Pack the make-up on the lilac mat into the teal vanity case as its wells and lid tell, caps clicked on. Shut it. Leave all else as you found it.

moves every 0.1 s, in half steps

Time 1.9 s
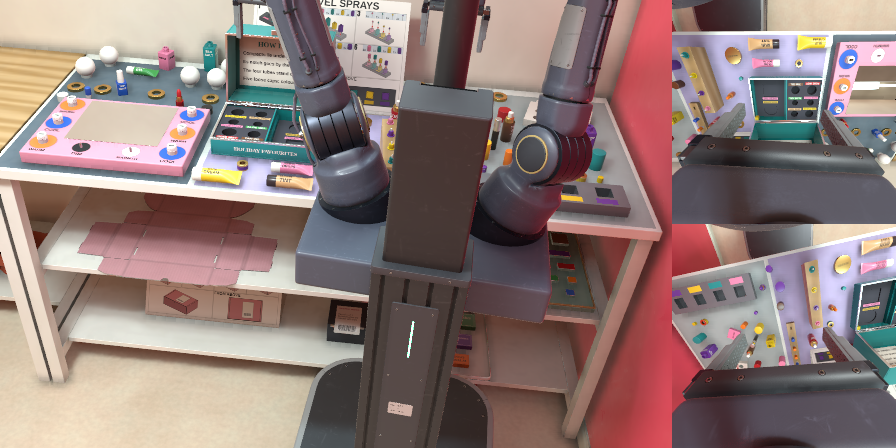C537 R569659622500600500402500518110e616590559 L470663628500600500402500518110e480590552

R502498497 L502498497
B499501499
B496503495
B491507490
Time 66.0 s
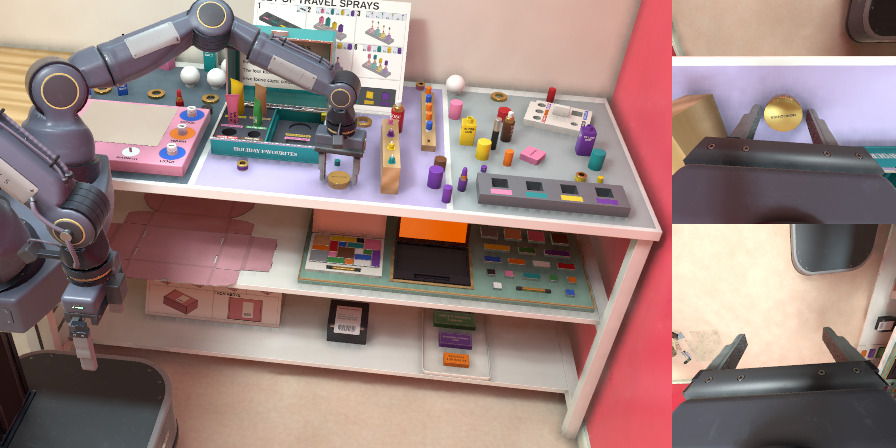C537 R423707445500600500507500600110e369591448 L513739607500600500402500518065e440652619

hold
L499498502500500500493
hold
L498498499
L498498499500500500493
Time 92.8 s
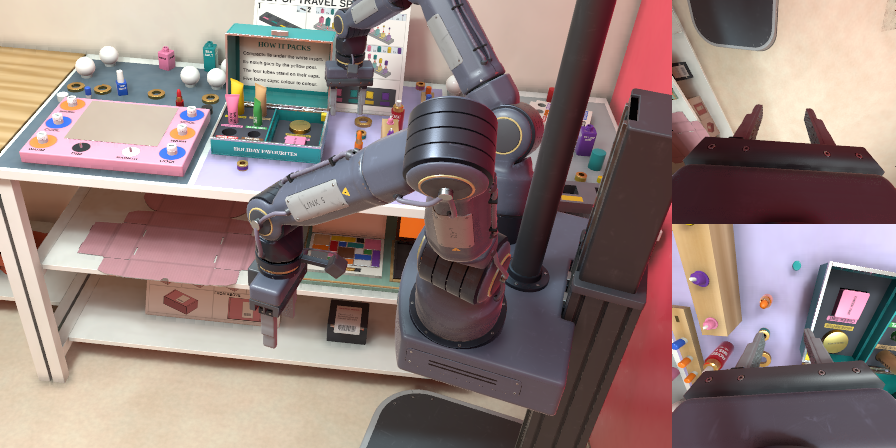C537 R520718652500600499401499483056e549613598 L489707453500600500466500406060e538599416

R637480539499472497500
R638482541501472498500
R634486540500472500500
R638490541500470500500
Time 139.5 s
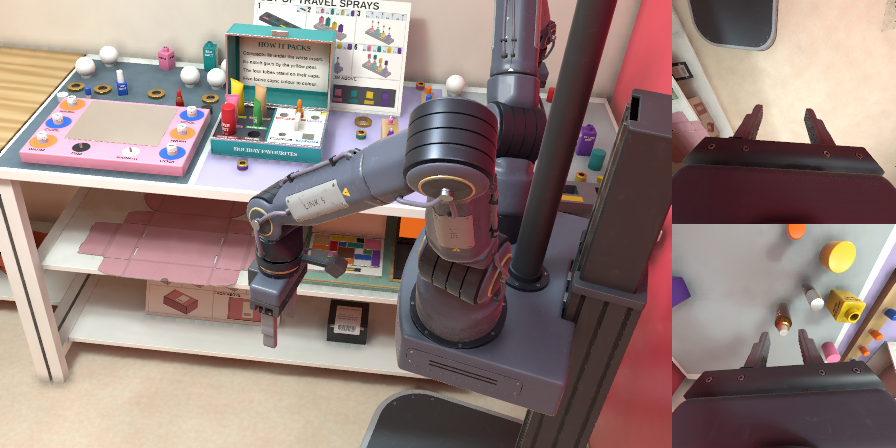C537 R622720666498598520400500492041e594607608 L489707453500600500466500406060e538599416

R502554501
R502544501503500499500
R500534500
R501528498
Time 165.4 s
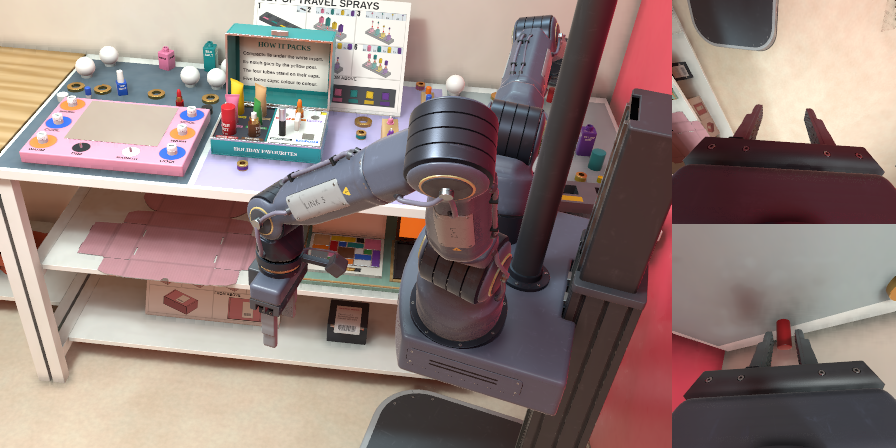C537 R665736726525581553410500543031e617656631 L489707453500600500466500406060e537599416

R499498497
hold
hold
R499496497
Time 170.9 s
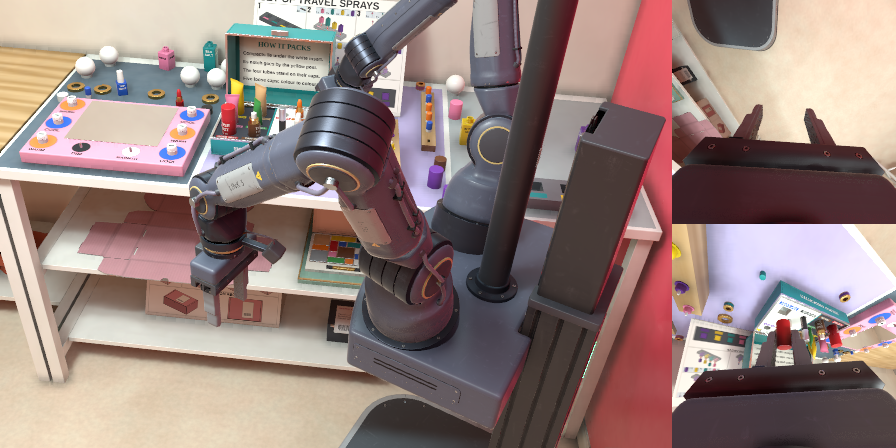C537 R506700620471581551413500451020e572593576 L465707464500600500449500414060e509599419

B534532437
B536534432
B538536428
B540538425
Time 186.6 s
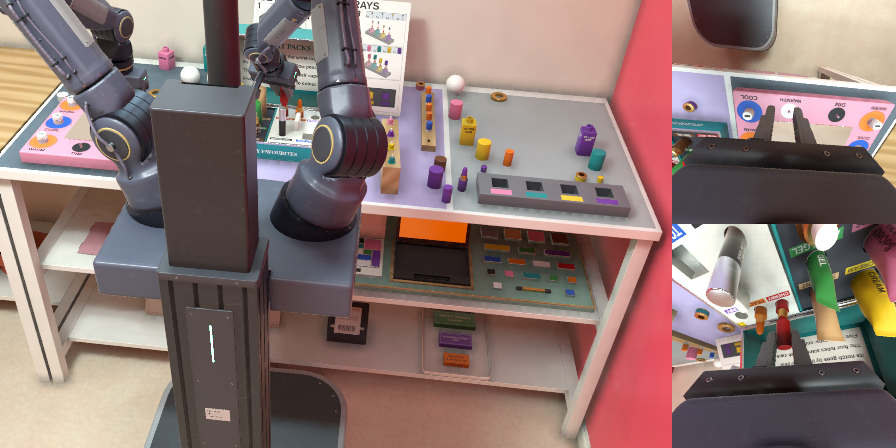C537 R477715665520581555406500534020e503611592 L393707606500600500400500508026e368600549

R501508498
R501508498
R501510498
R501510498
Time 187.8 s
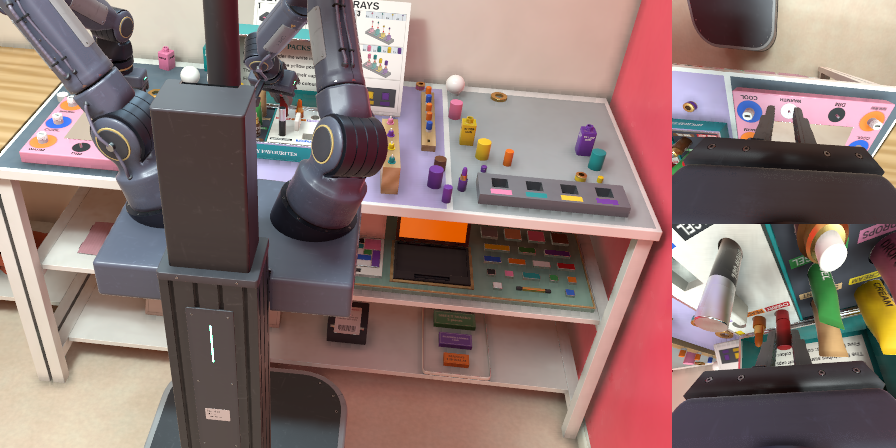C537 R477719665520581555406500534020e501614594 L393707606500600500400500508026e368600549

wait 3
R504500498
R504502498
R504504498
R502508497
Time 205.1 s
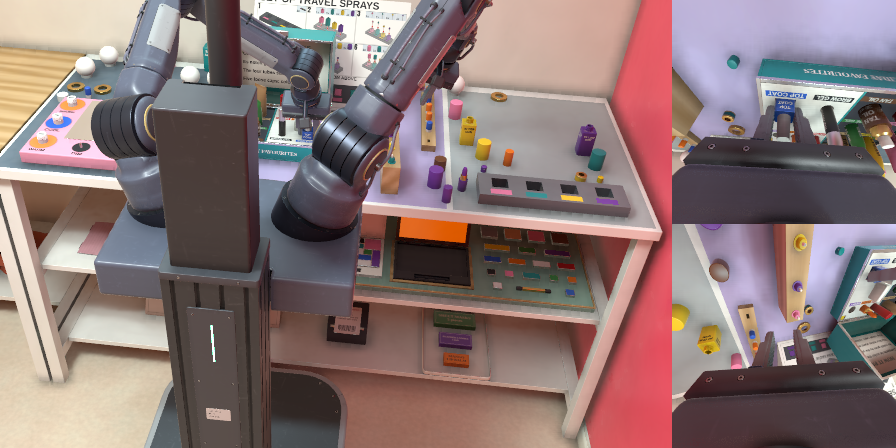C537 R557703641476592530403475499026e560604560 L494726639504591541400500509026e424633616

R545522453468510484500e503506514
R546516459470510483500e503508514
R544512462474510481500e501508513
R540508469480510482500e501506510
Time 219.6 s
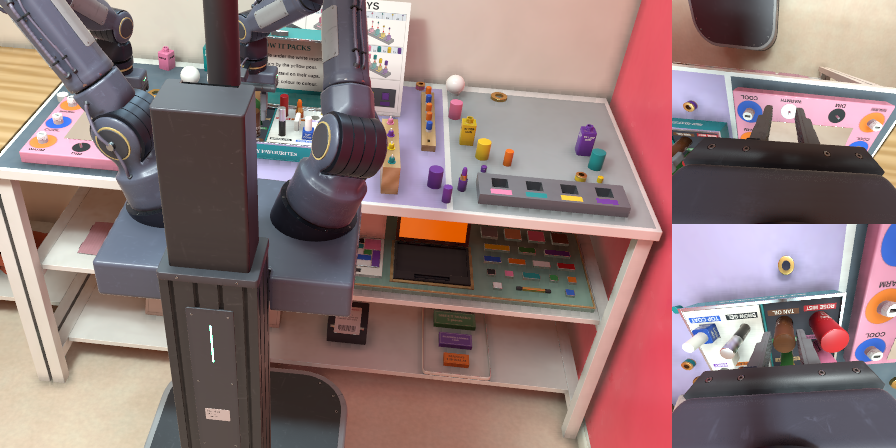C537 R460719641500600500400500509035e509616598 L393707606500600500400500507032e369600549

R513448494500496500500
R531438489500492500500
R566448479500486500500
R602468472500480500500
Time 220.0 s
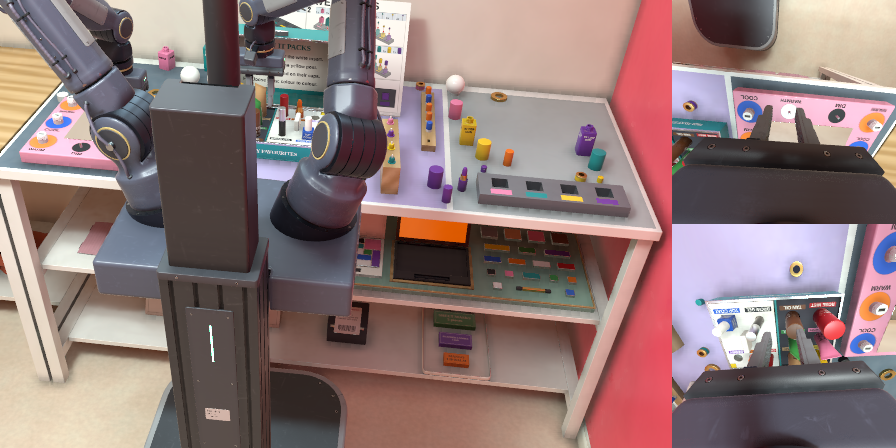C537 R467707639500600500400500503035e517610592 L393707606500600500400500507032e369600549

R623486466500474500500
R631494464500472500500
R630498463500472500500
R627502464498472499500
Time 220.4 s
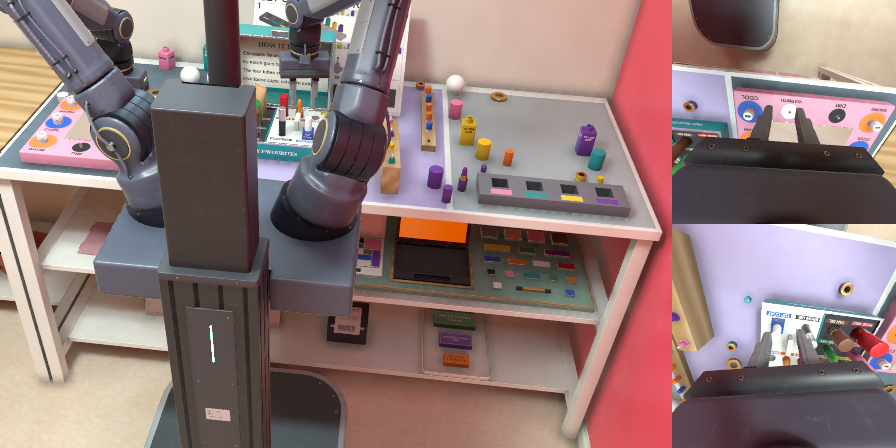C537 R493706632499600501401499484035e534603581 L393707606500600500400500507032e369600549

R631504461498472499500e573488443
R628506462501472498500e566490443
R630508463501470498500
R630512463500470500500
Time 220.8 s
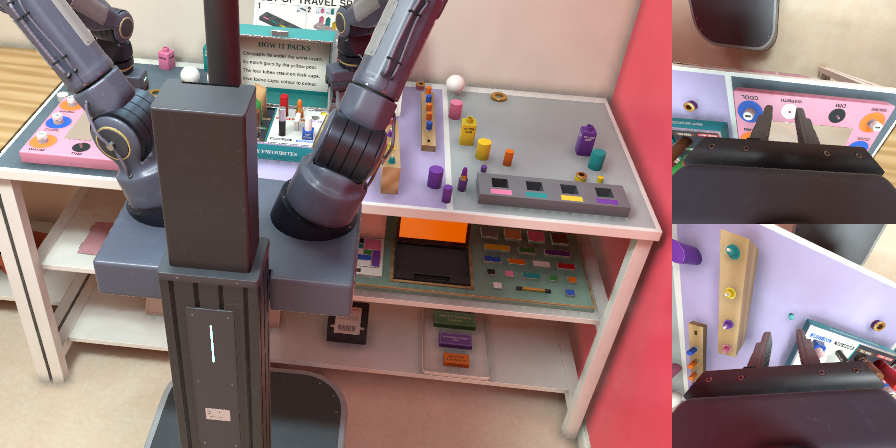C537 R521707625500600501407500463035e549601568 L393707606500600500400500507032e368600549

R628516465498472499500
R630518463499472497500
R627518464501472498500
R624518464500472500500
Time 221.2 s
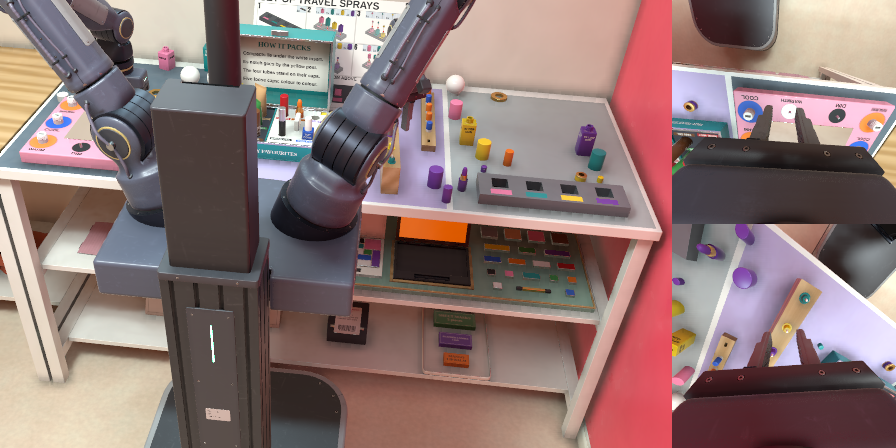C537 R548711617500600501416500445035e556600558 L393707606500600500400500507032e368600549

R626520465500472500500
R628520465500472500500
R617518467501474498500
R607516468501476498500
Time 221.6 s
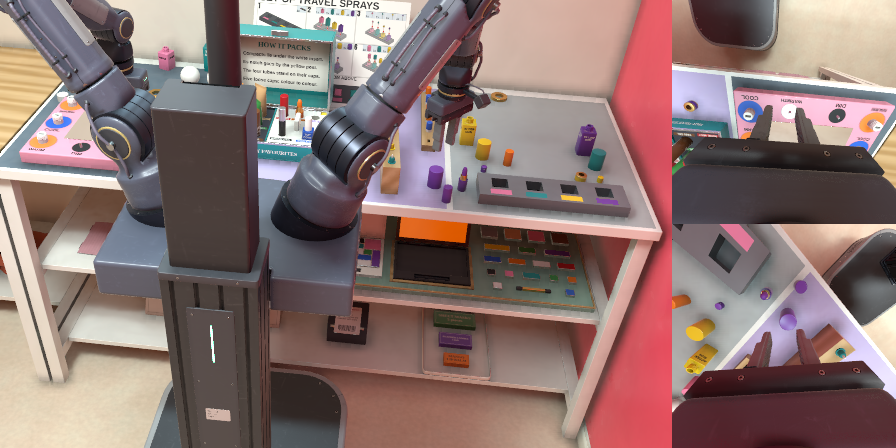C537 R574715610499600501429500430035e563603553 L393707606500600500400500507032e368600549

R579520475499482497500
R542526487498488499500
R515518495
hold
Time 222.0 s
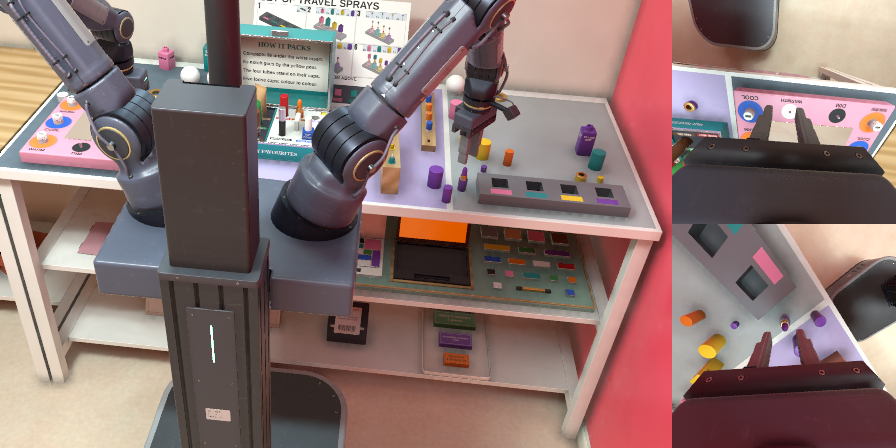C537 R586720607499600500436499423035e568607553 L393707606500600500400500507032e368600549

R498498499
hold
hold
hold
hold
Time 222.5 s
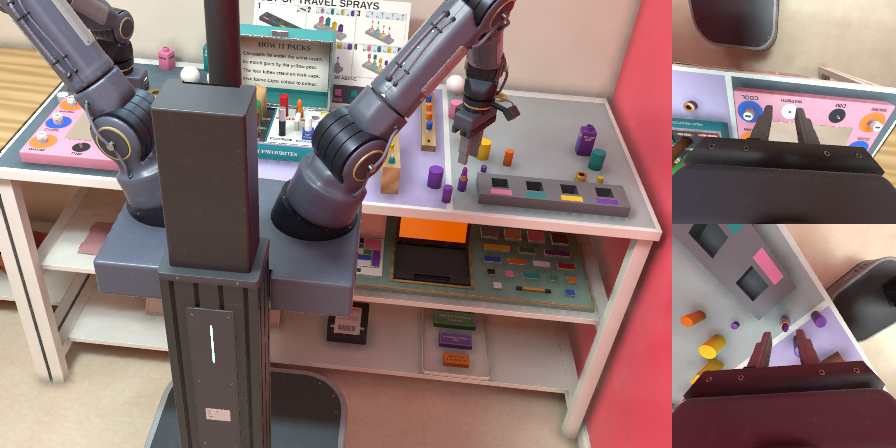C537 R586720607500600500436500423035e568607553 L393707606500600500400500507032e368600549

R497500498
hold
R498498499
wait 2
R499520497502500501496
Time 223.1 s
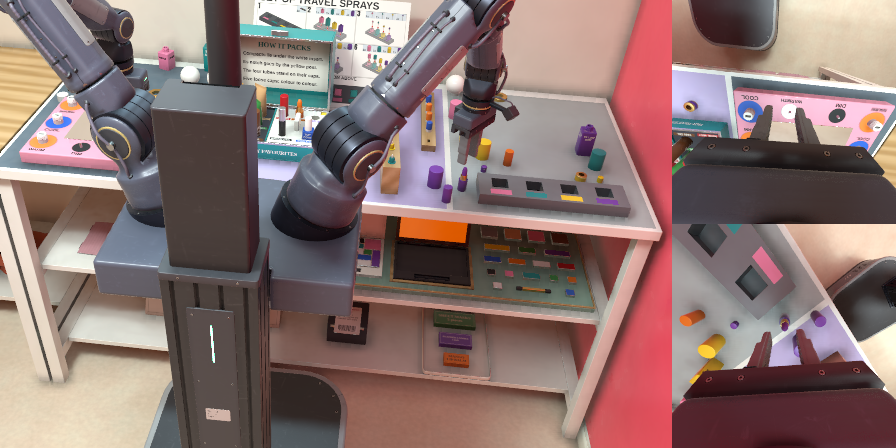C537 R586720607500600500436500423035e568607553 L393707606500600500400500507032e368600549

R499544497
R501558496500500500500
R499556497
R498546496
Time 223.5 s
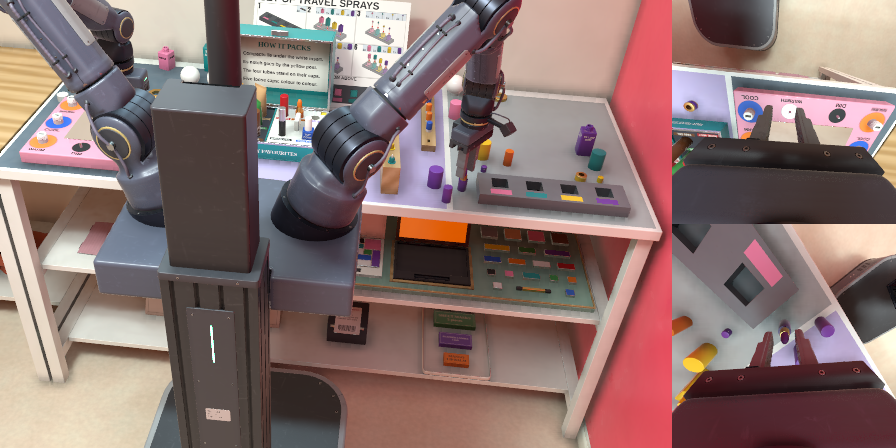C537 R586731606500600500436500423031e572612558 L393707606500600500400500507032e368600549

R499532497e514522512
R499518497e509514504
hold
hold
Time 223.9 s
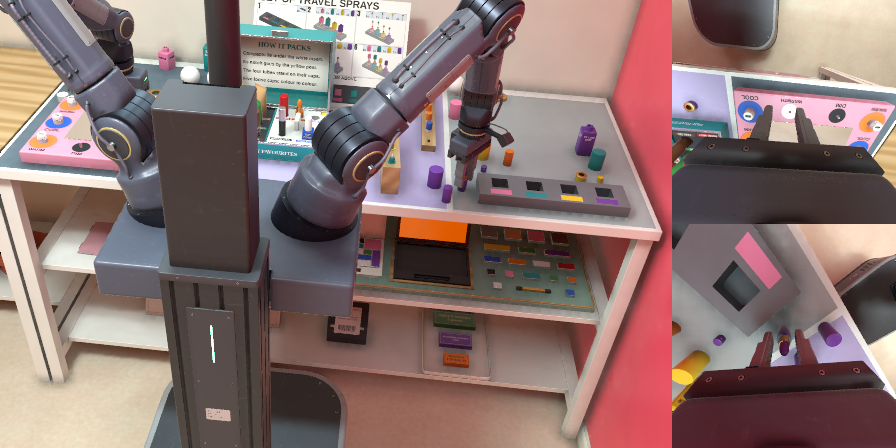C537 R586736606500600500436500423031e573615560 L393707606500600500400500507032e369600549

hold
R498498499500502500493
hold
hold
hold
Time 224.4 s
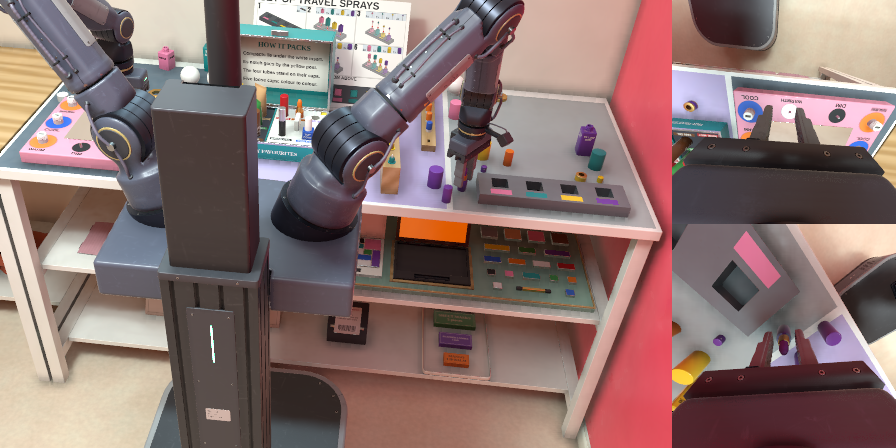C537 R585736606500600500435500424026e573615560 L393707606500600500400500507032e369600549

R501498498500498500493
hold
R498500499501500498493
R498500499
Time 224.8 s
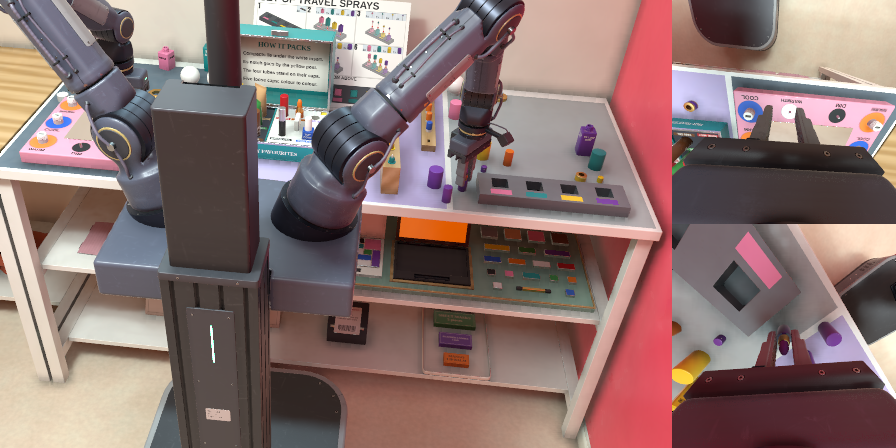C537 R586736606500600500436500424020e573615560 L393707606500600500400500507032e369600549

R498488499500500500500
R498468499
R489440505500504500500
R473410516500508500500
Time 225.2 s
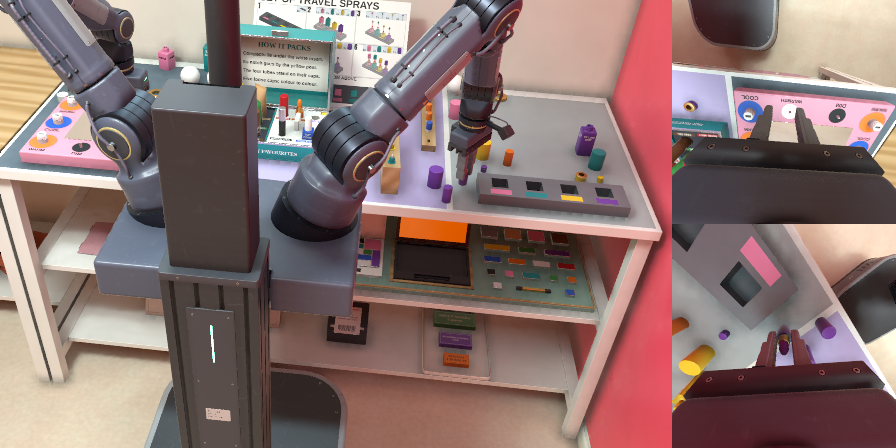C537 R585729607500600500435500424020e571611557 L393707606500600500400500507032e369600549

R453394529500514500500
R433398540500520500500
R413420553500526500500
R396456563499532502500
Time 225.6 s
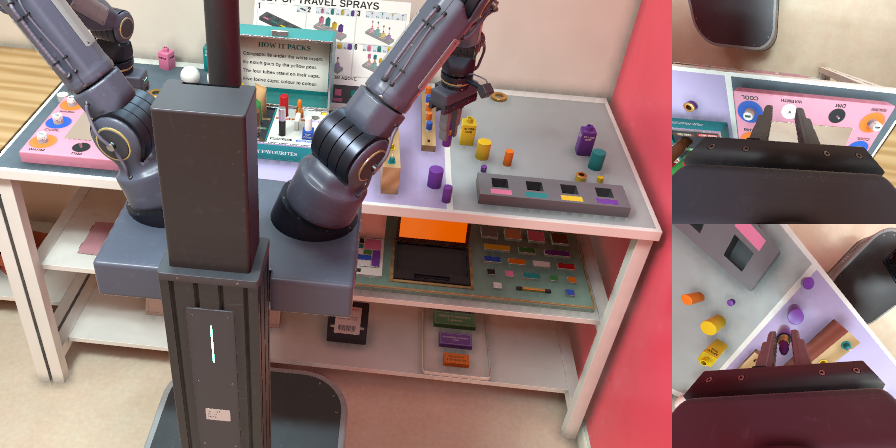C537 R571709616501600501425501434020e561602554 L393707606500600500400500507032e369600549

R386484571499536502500
R381496575502538501500
R380498574502538501500
R380500574502538501500
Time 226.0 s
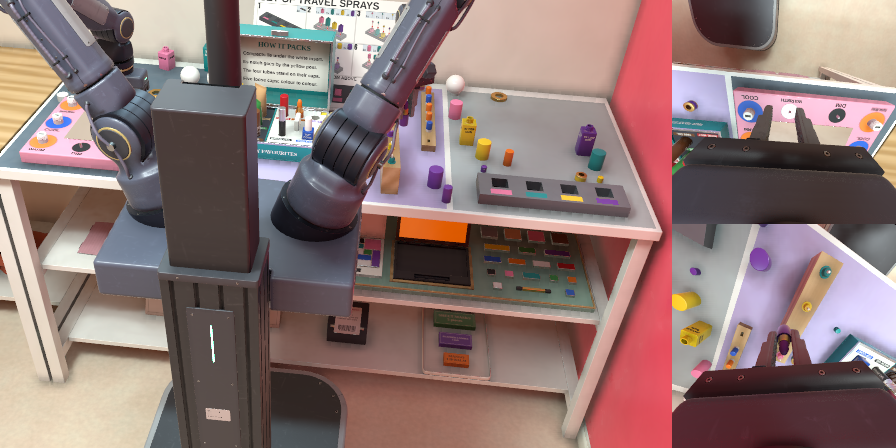C537 R546707631500600500410500457020e555604567 L393707606500600500400500507032e369600549

R382504574500538500500e462524580
R381510575500538500500
R383520572502536501500
R382530574502536501500
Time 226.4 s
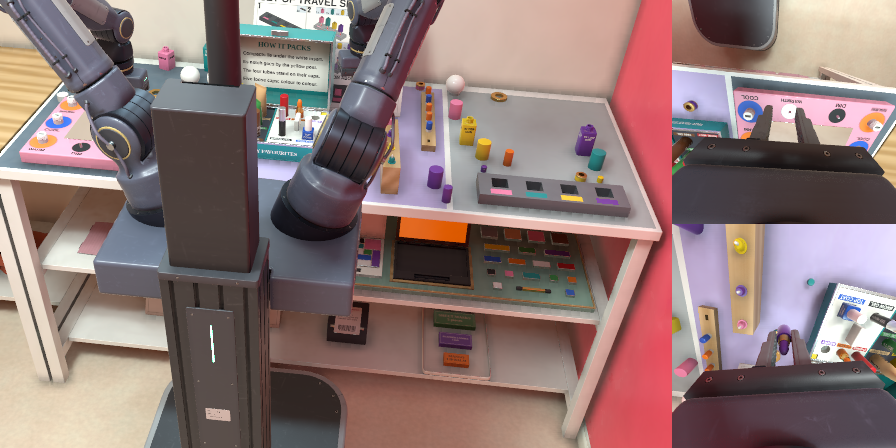C537 R521709648500600500401500483020e544610585 L393707606500600500400500507032e369600549

R394536567503536499500
R400538561503534499500
R420538548502526501500
R451538530502514501500
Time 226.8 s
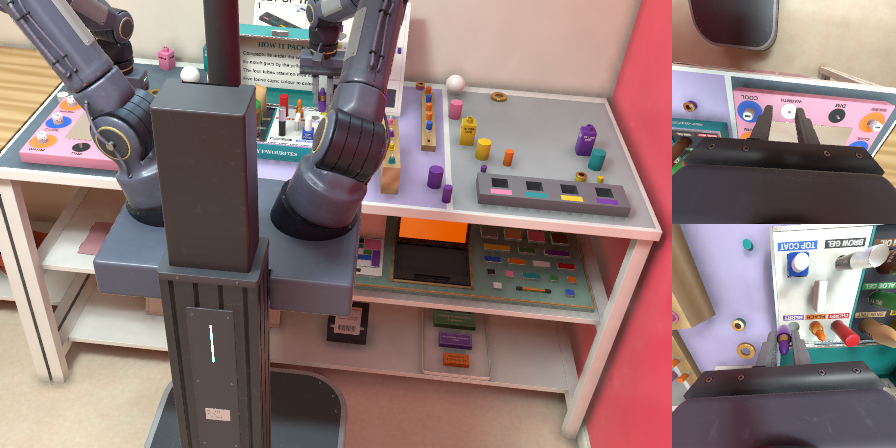C537 R499718661501600500400501506020e529620600 L393707606500600500400500507032e369599549

R482528512502506501500
hold
hold
hold
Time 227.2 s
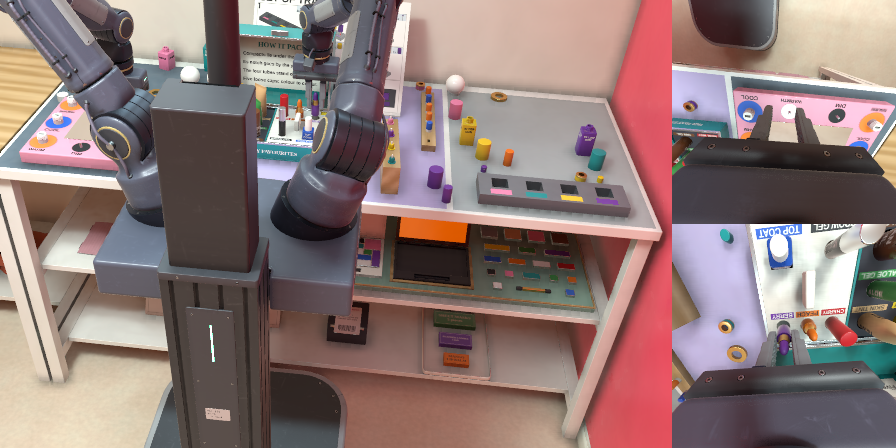C537 R497721663500600501400500509020e527622602 L393707606500600500400500507032e369599549

hold
hold
R504498498
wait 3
R501502498
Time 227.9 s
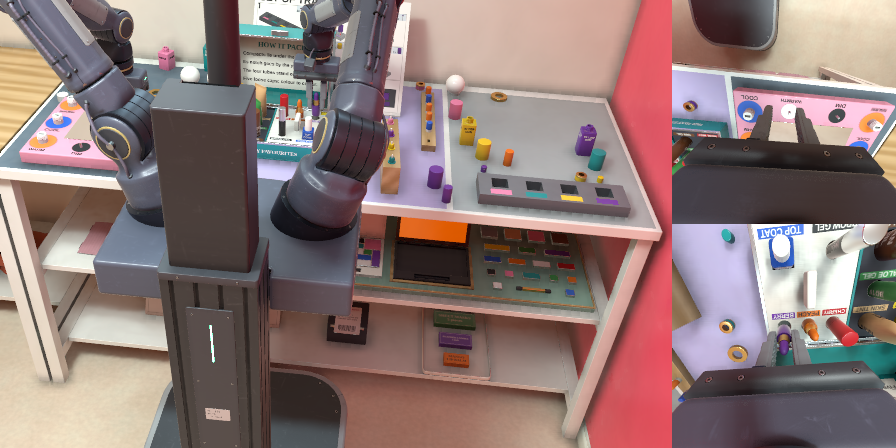C537 R497721663500600500400500509020e527622602 L393707606500600500400500507032e369600549

R501506496
R501508496
R501510496499500502500
R502510497
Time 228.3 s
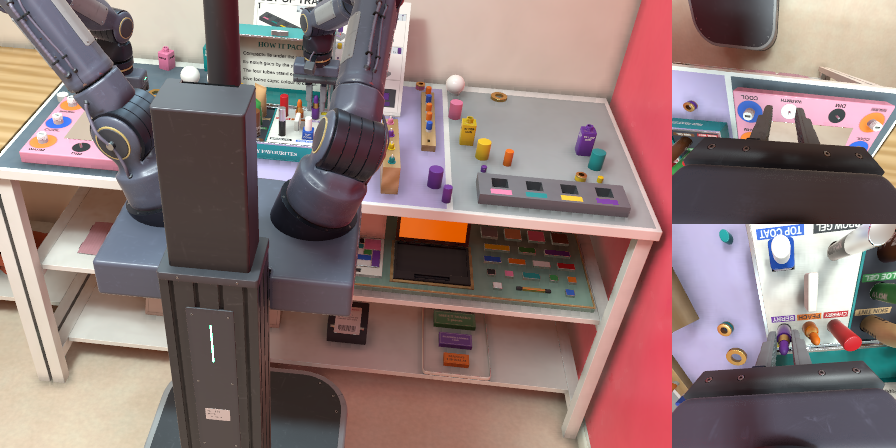C537 R497724662500600500400500509020e527623602 L393707606500600500400500507032e369600549

R501510498
R501510498
R501510498
R501510498
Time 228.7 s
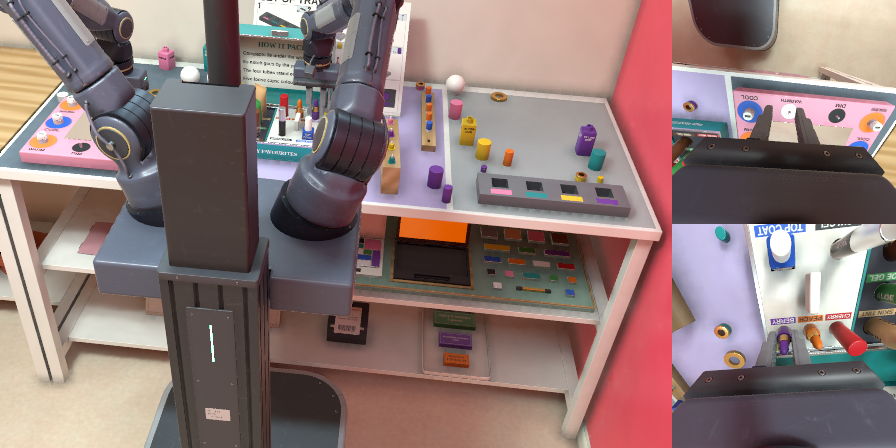C537 R497726662500600500400500509020e527624603 L393707606500600500400500507032e369600549

R501510498
R501508498
hold
R501498498
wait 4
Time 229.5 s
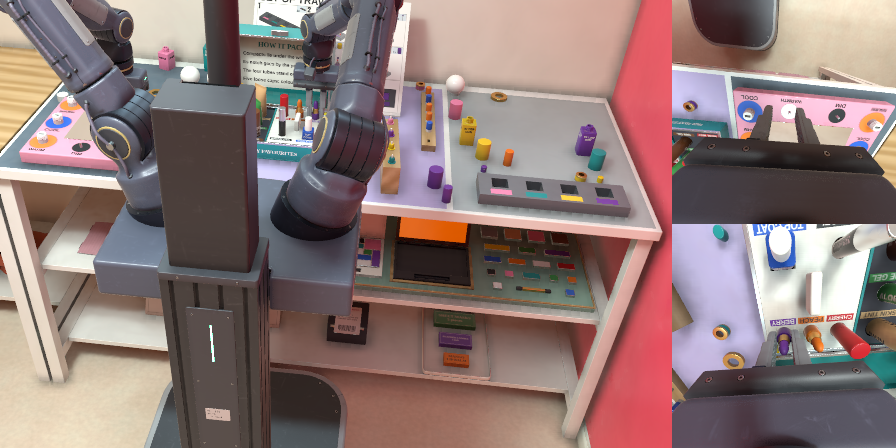C537 R497727662500600500400500509020e527625604 L393707606500600500400500507032e369600549

hold
R501498498500500500511
hold
hold
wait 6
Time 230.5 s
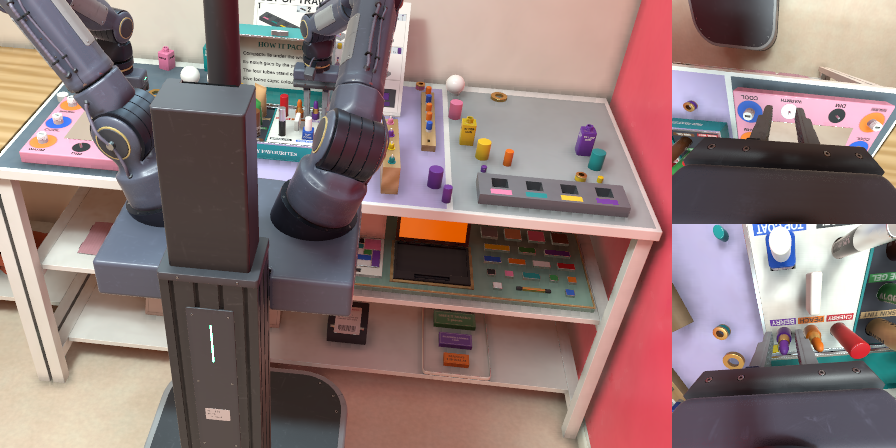C537 R497727662500600500400500509031e527625604 L393707606500600500400500507032e369599549

hold
R502492497
R502476497
R502456497
R507442493
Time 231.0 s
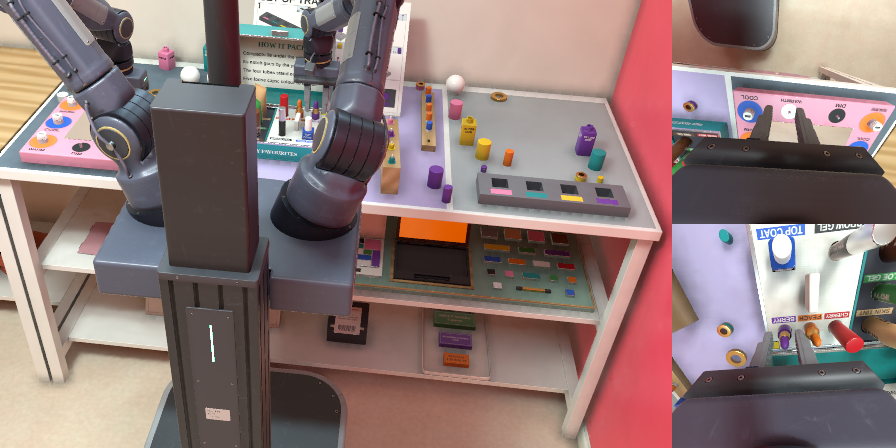C537 R497722662500600500400500509031e527623602 L393707606500600500400500507032e369600549

R524442478
R558458447500502500500
R588478424500504500500
R601490411
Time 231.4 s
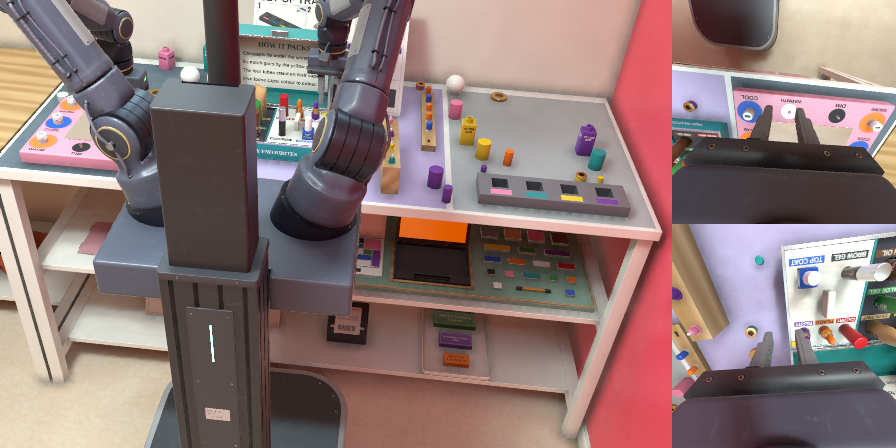C537 R508714653500600500401500511031e535612592 L393707606500600500400500507032e369600549

R604498408500504500500
R606500407
R609498404498504499500
R605498406
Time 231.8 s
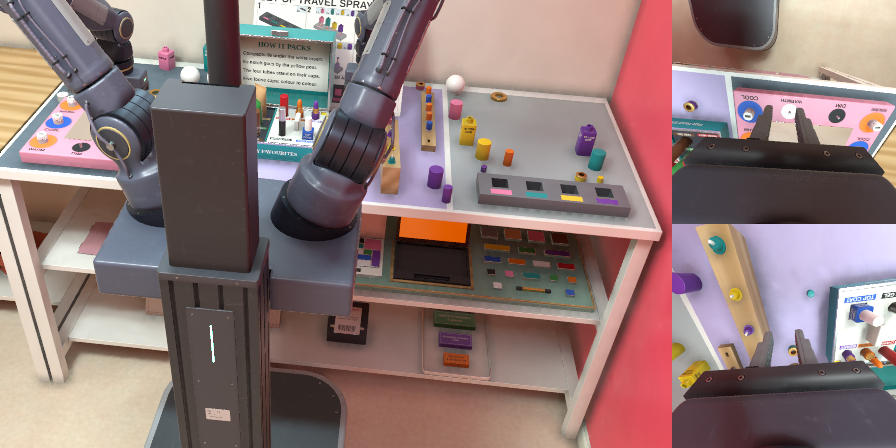C537 R531713633500600500401500513031e547604575 L393707606500600500400500507032e368600549

R609500404500504500500
R606500407500504500500
R607498405
R605500406498502499500
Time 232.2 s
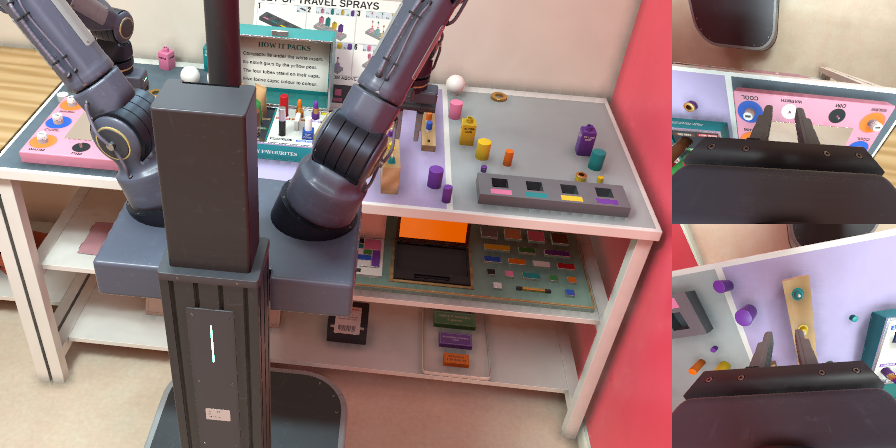C537 R553713613500600500401500515031e553599558 L393707606500600500400500507032e368600549

R603510409498504499500
R593532417500504500500
R573548436
R542550461
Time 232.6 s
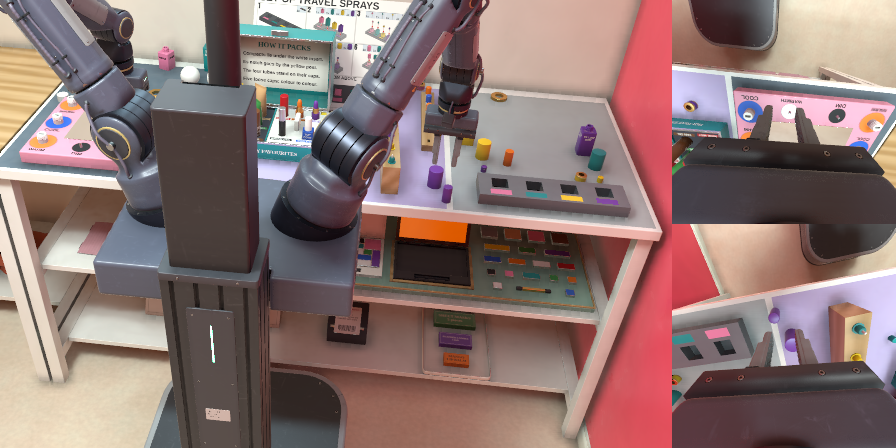C537 R573719596500600501402499517031e557599551 L393707606500600500400500507032e368600549

R520540480
R506518494
hold
hold
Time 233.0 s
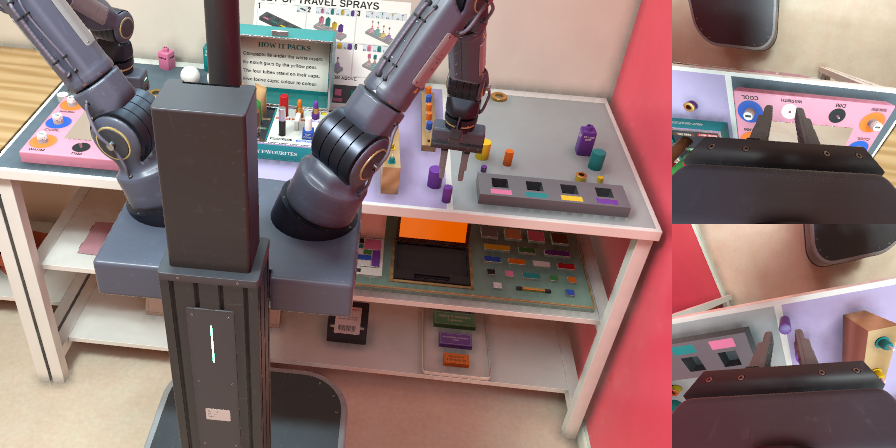C537 R575725594500600500402500517031e560601553 L393707606500600500400500507032e368600549

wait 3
R498498499
hold
hold
R497518498500502500500
R497536498
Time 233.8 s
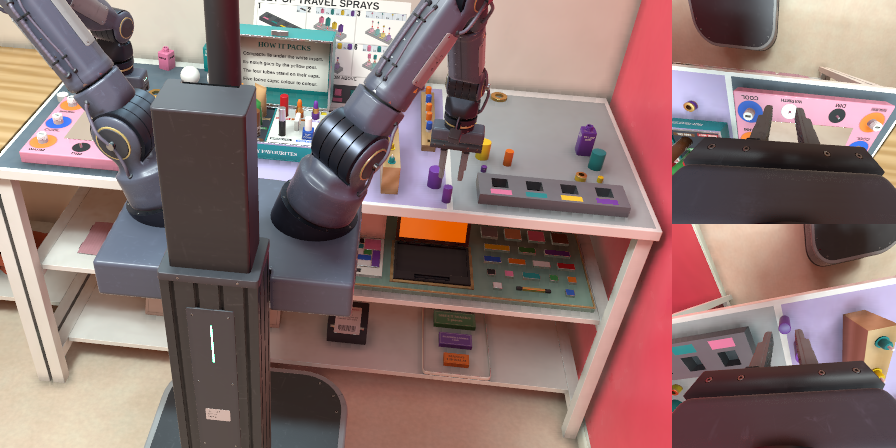C537 R575726594500600500402500518031e560601554 L393707606500600500400500507032e368600549

R497544498
R497542498e520524528
R497538498e518524524
R499530497e513520520
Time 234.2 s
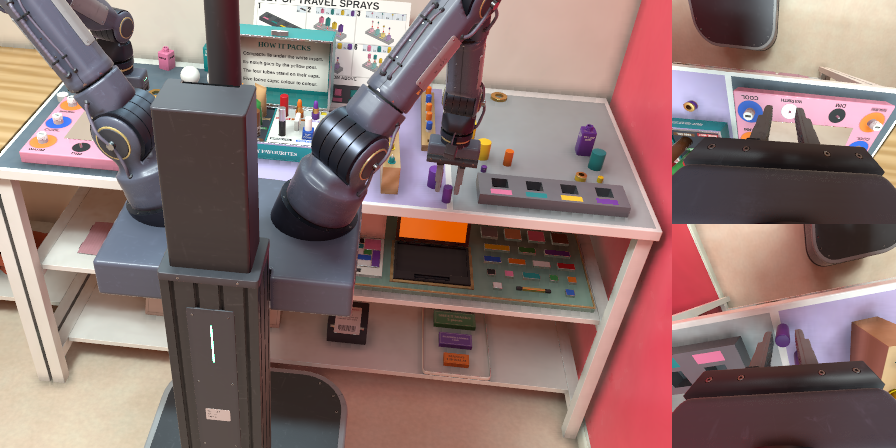C537 R574735594500600500402500518031e564607560 L393707606500600500400500507032e368600549

R501514498e507510512
Re502504504
R499500497498500499500
hold
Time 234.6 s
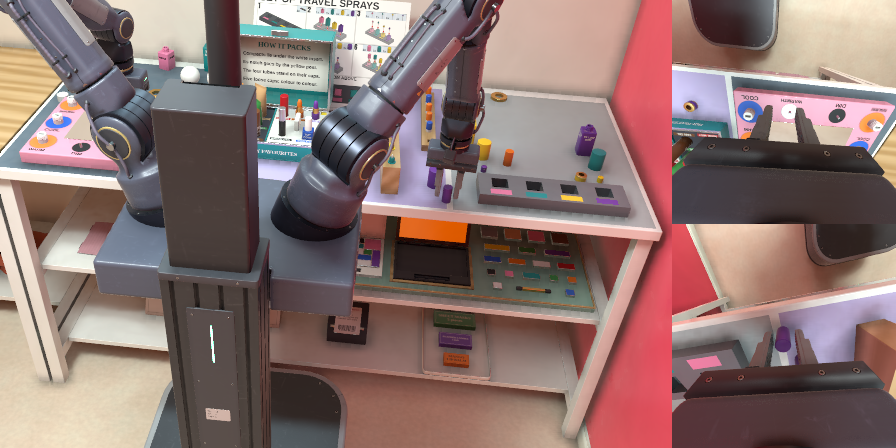C537 R575737594500600500402500518031e565608562 L393707606500600500400500507032e368600549

hold
R501498498500500500469
hold
hold
R498498499
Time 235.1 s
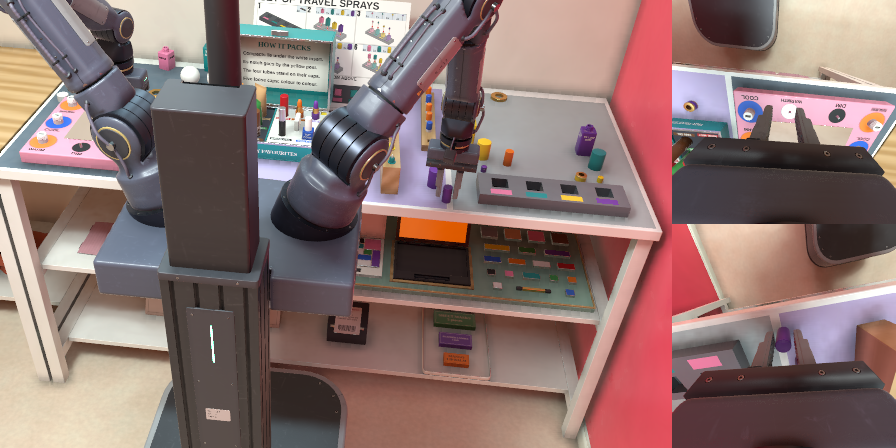C537 R575737594500600499402500518021e565608562 L393707606500600500400500507032e368600549

hold
hold
R500496500
R497480501
R492462504
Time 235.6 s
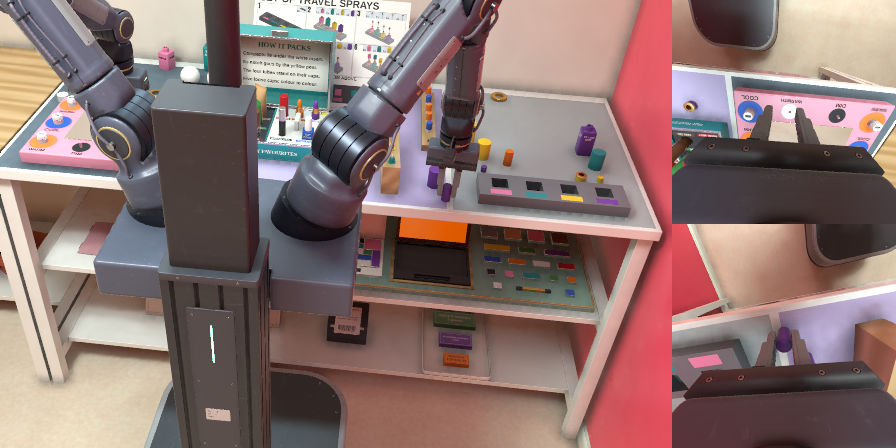C537 R574736594500600499402500518020e564607561 L393707606500600500400500507032e368600549

R471446522
R449434541502498501500
R432424556
R425422563500498500500
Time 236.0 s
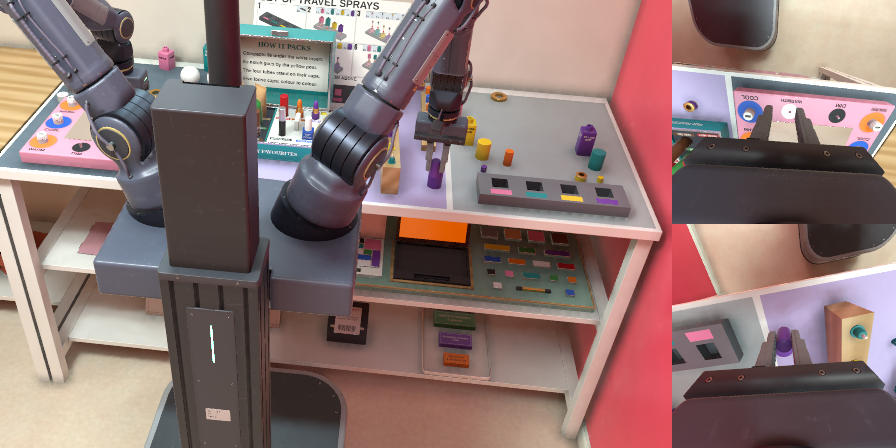C537 R565722602500600500402500517020e557600557 L393707606500600500400500507032e368600549

R418430570500496500500
R412440576
R408456578499496502500
R405470583
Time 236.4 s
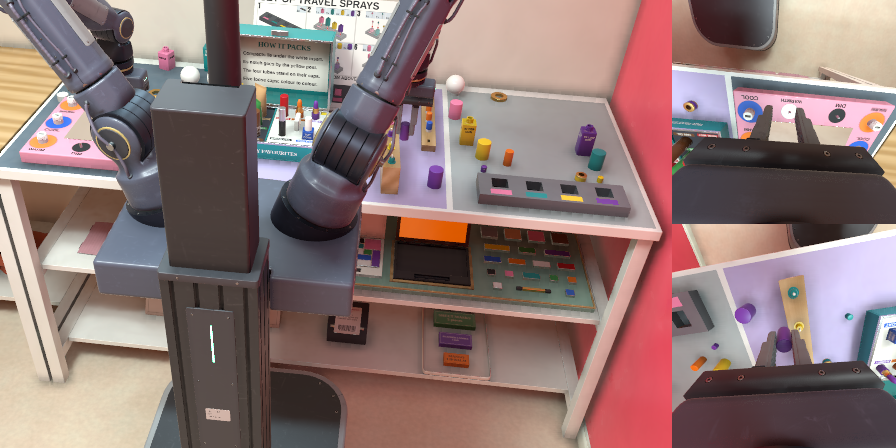C537 R547709618500600499401500515020e550598561 L393707606500600500400500507032e368600549

R401484586502496501500
R401494586e473526573
R402498584502496501500e468530577
R403498582e458534578
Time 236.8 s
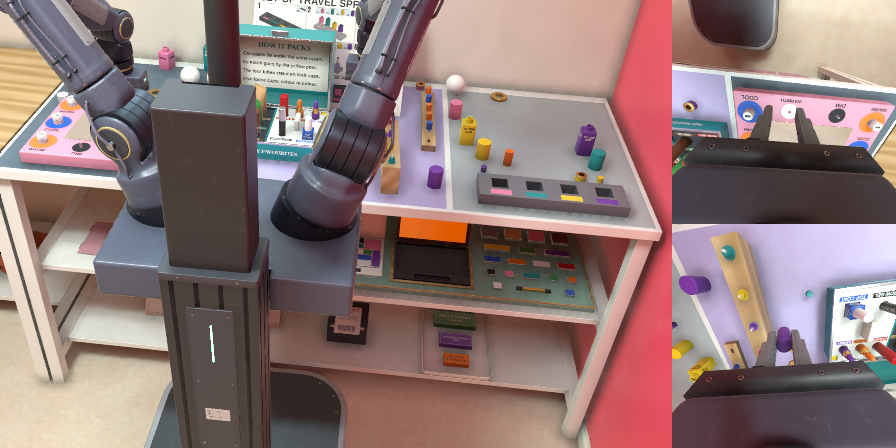C537 R526707637500600499401500512020e544603576 L393707606500600500400500507032e369600549

R401498586500496500500e450538577
R401500586e445544576
R407500580503496499500
R420500567
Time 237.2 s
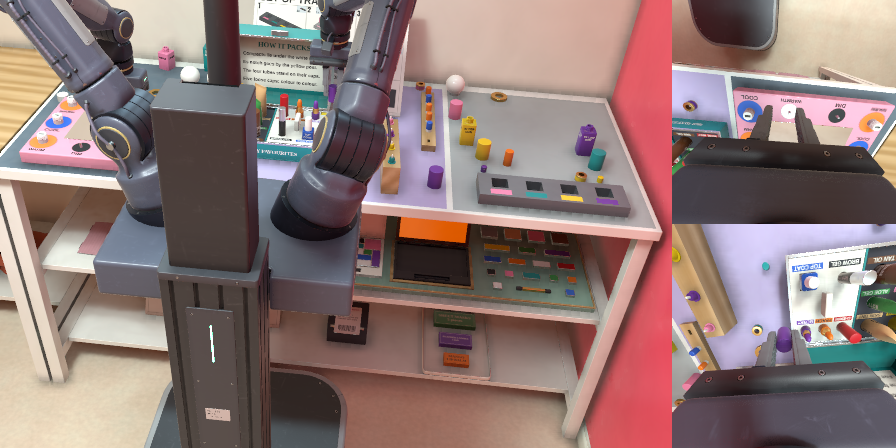C537 R505707655500600499401501510020e533612592 L393707606500600500400500507032e369599549

R446510546502498501500
R472520525
R493514507
hold
